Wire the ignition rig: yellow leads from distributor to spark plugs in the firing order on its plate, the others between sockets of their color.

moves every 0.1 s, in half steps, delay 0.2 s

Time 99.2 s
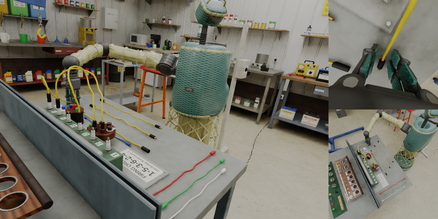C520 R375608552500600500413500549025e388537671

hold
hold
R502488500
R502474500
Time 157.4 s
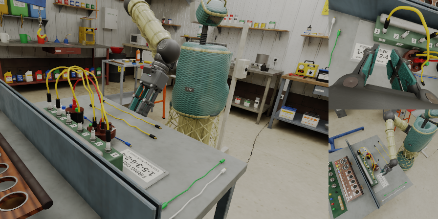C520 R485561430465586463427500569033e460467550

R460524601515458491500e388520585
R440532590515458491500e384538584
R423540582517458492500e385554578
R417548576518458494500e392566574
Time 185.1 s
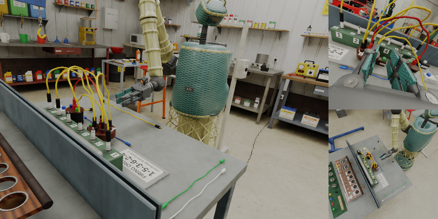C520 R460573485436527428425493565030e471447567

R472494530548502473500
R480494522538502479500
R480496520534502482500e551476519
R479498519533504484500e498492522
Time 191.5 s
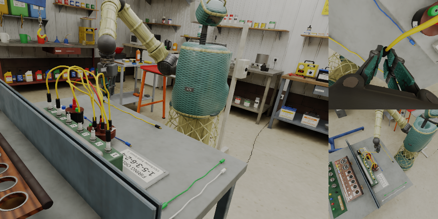C520 R440573506501600506404499529014e422460609

R585502402471514509500e581464426
R587502402472514512500e597462419
R585502402472514512500e612462417
R582504403472514512500e626464419
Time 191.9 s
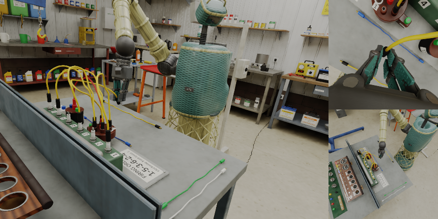C520 R458572485493599485408500539014e437452595

R574504405474514512500e626476421
R555504405476514512500e621488423
R531504403476516512500e620496427
R492504401478516513500e602508431
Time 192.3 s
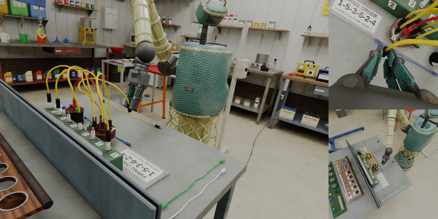C520 R475573464482593468413500549014e463445577

R459504403481516512500e576520435
R435500407483516510500e548530440
R427498415485516511500e528534445
R431492424489512510500
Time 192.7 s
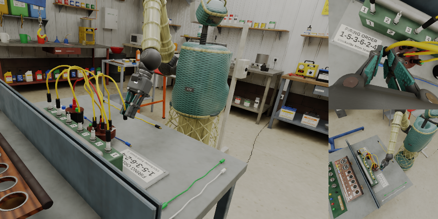C520 R471574443470586458419500559014e482447562

R439486433492510508500
R447484441495506505500
R455484449495504505500
R464490464497504503500
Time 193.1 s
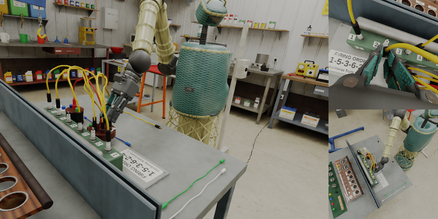C520 R458571427462581455424501565014e484454552

R479494478
R490496489
R497496497498500501500
R500498500e502500500
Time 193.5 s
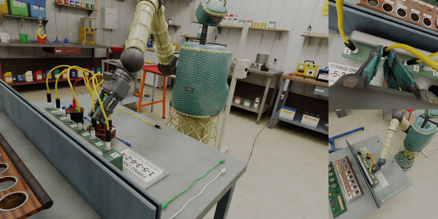C520 R451570420460580455426500567014e481458548

Re496502501
hold
hold
R501502502
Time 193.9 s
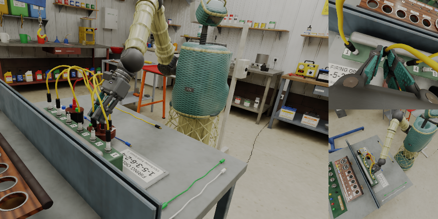C520 R451569420459579454426501567014e481459548

R501506504
R500514502
R500520500
R502522500
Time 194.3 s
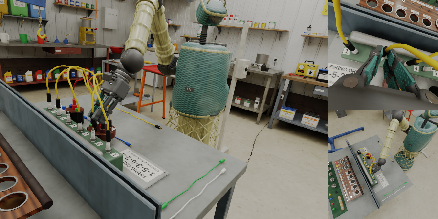C520 R451570421459579454426501567014e481459548

R502520500
R500514502
hold
R500502500502500499500
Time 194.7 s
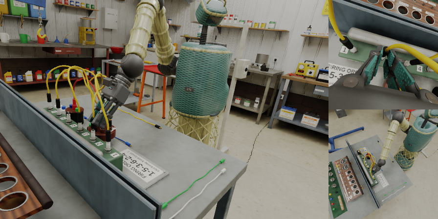C520 R451575421459579454426501567014e483460546

hold
hold
R502502500500500500500
R500508500
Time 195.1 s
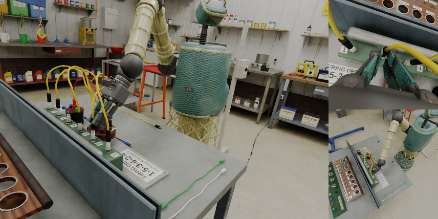C520 R451575421460580455426501567014e482460546

R500512500
R500518502503500497500
R500522502
R500526500505500495500
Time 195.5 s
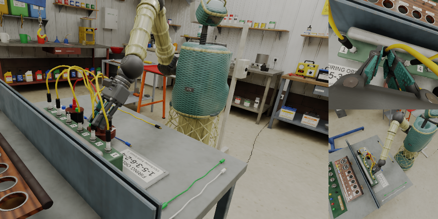C520 R451575421459579454426501567014e483461546

R500530498507500496500
R502534499
R502540500507500496500
R502542500
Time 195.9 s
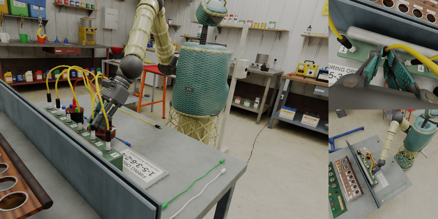C520 R451576421460580455426501567014e482461545

R500544500
hold
hold
hold
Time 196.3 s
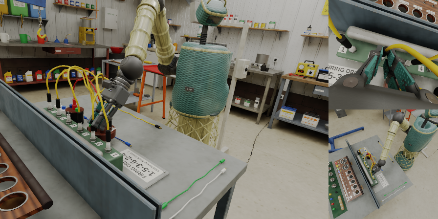C520 R451577421459579455426501567014e483462544

hold
R500516500
R500498498
R500494500
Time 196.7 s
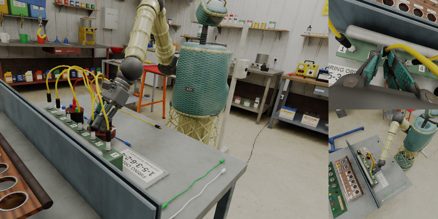C520 R451577421459580455426500567014e483462544

hold
hold
hold
R502498500
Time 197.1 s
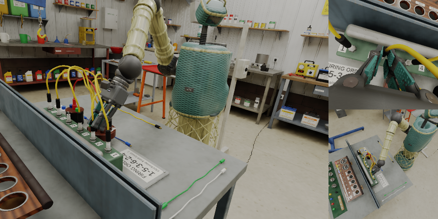C520 R451577421461582457426500567014e479462545

hold
hold
hold
hold
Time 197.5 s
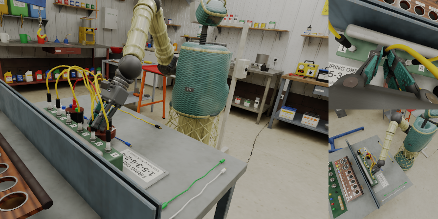C520 R451577421461582457426500567014e479462545

hold
hold
hold
R500500500500500500510
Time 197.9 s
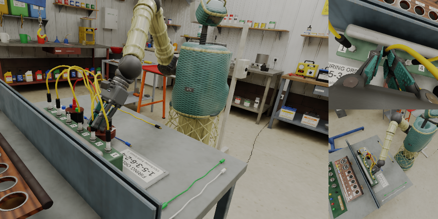C520 R451577421461582457426500567014e479462545

R500500500500500500507
hold
hold
hold
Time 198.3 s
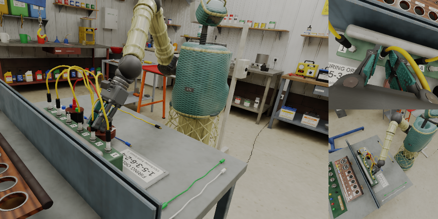C520 R451577421461582457426500567020e479462545

hold
hold
R506494508
R514490516
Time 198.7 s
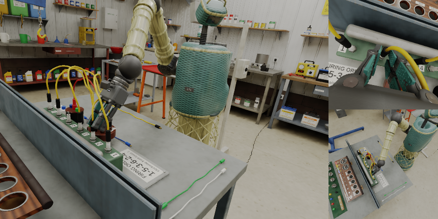C520 R451577421461582457426500567021e479462545

R526486527
R538488539
R548490554e540460531
R558492564500500500503
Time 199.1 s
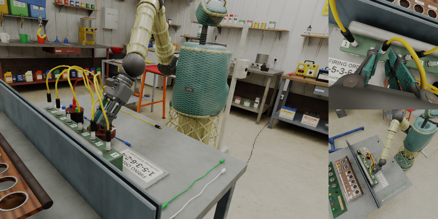C520 R455575425461582457426500567021e482459547

R563492570
R564494572502502499500
R563498576505506495500e537462540
R560500581510512492508e512468540
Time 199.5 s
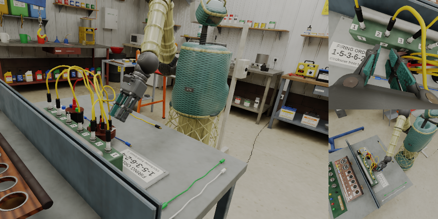C520 R467573439461581457426501567024e495449555

R552506588517522484500e476476537
R547512590521534474500e446486532
R541520591524544469500e434494524
R537524590523550467500e433502518
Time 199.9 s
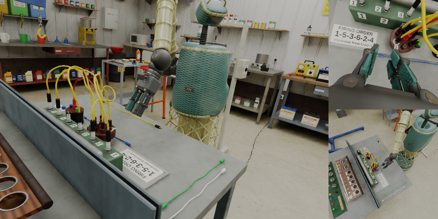C520 R480574457464588468435501576032e500442563

R536528584519554466500e443504512
R534530577514558469503e459504508
R527532565508562475500e480500505
R523532557505566481500e497498503
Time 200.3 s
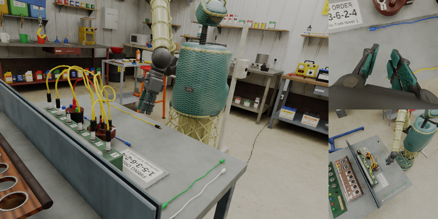C520 R488579476479597492468501595032e488441568

R522530551502568484500
R521528547500566485500
R519530546499564487500
R519532546499560489500
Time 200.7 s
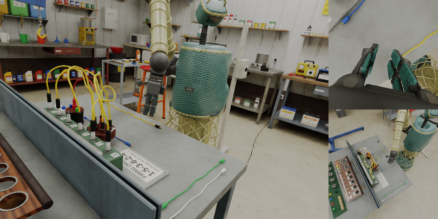C520 R493586488491600501517501598035e488440569

R519538546498552493500e521496499
R519542546497542495500e518500494
R518544544497530495500e517504490
R515542537499520496500
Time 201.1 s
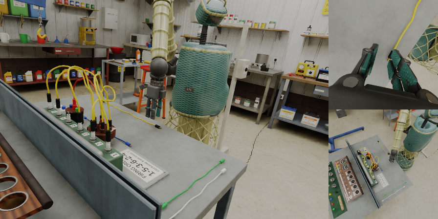C520 R497593498498600501557500582035e494439569

R512532528499512498500
R506520516498506500500
R504508509500502500500
R501502502
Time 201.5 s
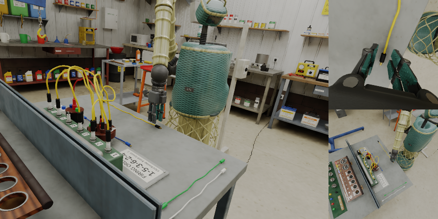C520 R500602506500600500568500574035e497440567

hold
hold
R500510498500496500495
R499520498500492500489
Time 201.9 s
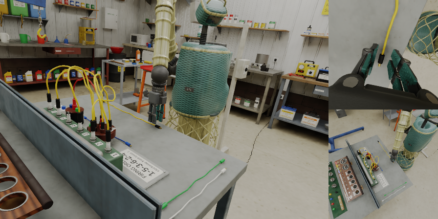C520 R500602506500600500568500573035e498440566

R499526498500492500500
R500526500
R502524500
R500518500
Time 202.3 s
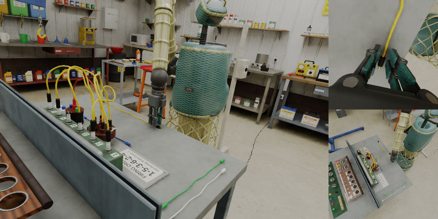C520 R500607506501600500565499576024e497442563

R500510500
hold
hold
R500504500500502500490
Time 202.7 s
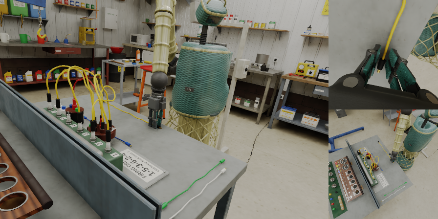C520 R500609506500600500565500576024e498444560

R500504500500502500490
R500504500500500500480
hold
hold
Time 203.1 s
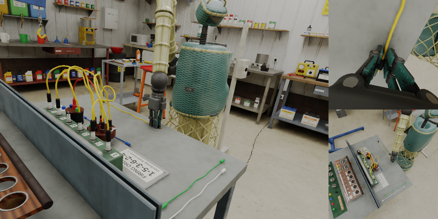C520 R501609506500600500565500576014e498444560

hold
hold
hold
R500492500
R500478502
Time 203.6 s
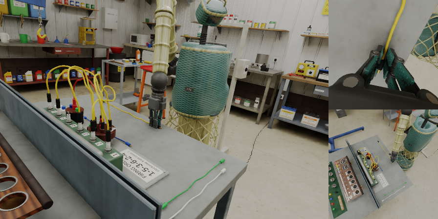C520 R500610506500600500565500576012e498444560

R500460502
R500454500e488476538
R500470500e487486526
Re494494509
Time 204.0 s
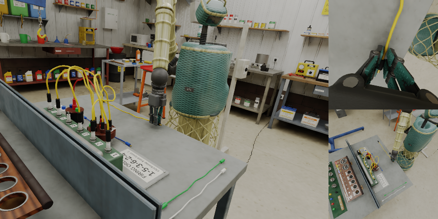C520 R500604506500600500565500576012e498442564

hold
hold
hold
R499486498502490499500
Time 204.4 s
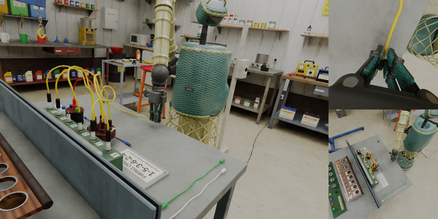C520 R500601506500600500565500576012e497440567

R496472493505478497500
R491462487509464498500
R486460482511452499500
R482468475513442499500
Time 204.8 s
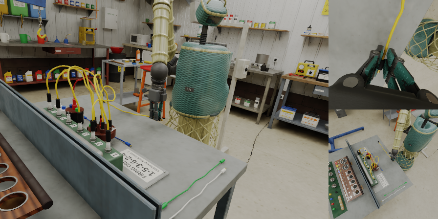C520 R500597505501600503556497583012e493439569

R477480469514436502500
R474490464513434505500e459528475
R474496463513434507500
R474498463510432509500
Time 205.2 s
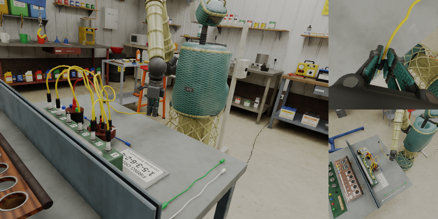C520 R495591499497599512514488598012e482441570

R474500464508432508500e488522474
R472498464505434512500e497516481
R468494463500438516500e516504487
R463488466491444527500e546484499
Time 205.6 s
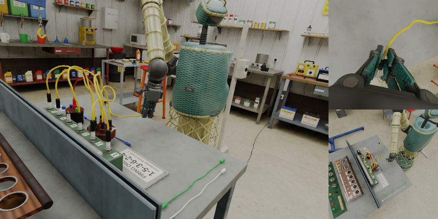C520 R489591491484598515465480592012e477447564

R459482467479450534500e579468512
R456478470469458533500
R457474475463466532500e636460524
R464474478464474528500e633470520
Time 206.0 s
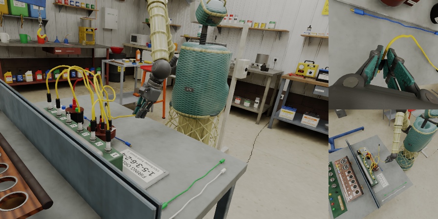C520 R480588483462592496436477573012e485445563

R477476486467484523500e612484512
R480480489471490517500e595492508
R482482491474490514500e573498504
R484480492474490514500e528498503
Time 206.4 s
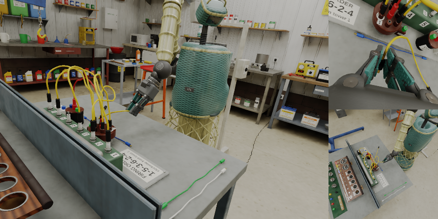C520 R473583479449579467428481566012e509439566

R482478489471492515500e455496505
R481476485467492516500e404500502
R480476482463490515500e406506497
R478472474458490518500e396518486
